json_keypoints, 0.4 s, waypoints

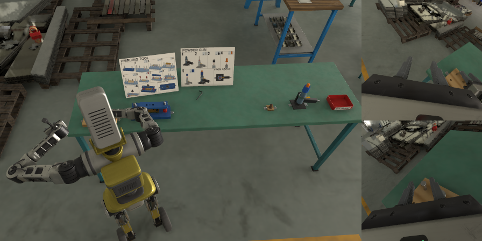R 651 53 103, 81 30 -51, 35 -94 0, 40. L 483 278 246, 79 32 -53, 38 -92 0, 48. Base. Camera -721 5 1518, 55 -28 -79, -46 -89 -1
{"right": {"points": [554.8, 16.9, 164.5, 640.9, 81.2, 103.2, 662.0, 25.1, 103.3]}, "left": {"points": [389.0, 238.9, 309.7, 496.2, 246.4, 246.4, 470.3, 309.1, 246.3]}, "base": [0.0, 0.0, 0.000]}

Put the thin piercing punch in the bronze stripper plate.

{"right": {"points": [574.1, 23.1, 138.4, 661.4, 83.5, 77.0, 679.5, 36.4, 77.1]}, "left": {"points": [389.1, 239.0, 309.7, 496.2, 246.6, 246.5, 470.3, 309.2, 246.3]}, "base": [0.1, -0.1, 0.000]}
